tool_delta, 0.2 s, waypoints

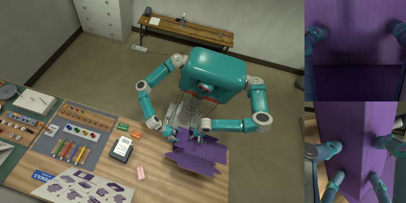R 246 1013 343, 80 56 -24, 18 -60 -78, 56, tips 0 -32 123, 39 0 124, 0 37 124, -32 0 123. L 399 1060 364, 0 100 -1, -88 -1 -47, 111, tips 0 62 124, 53 0 125, 0 -62 123, -63 0 123. Base. Camera 1077, 7 85 52, 100 -8 0

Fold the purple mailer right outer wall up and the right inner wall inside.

R489490509503498501485t500500500i470500491m500478494r499500500 L500500502501499500499t500499499i508500498m500500500r501500500 B500500500
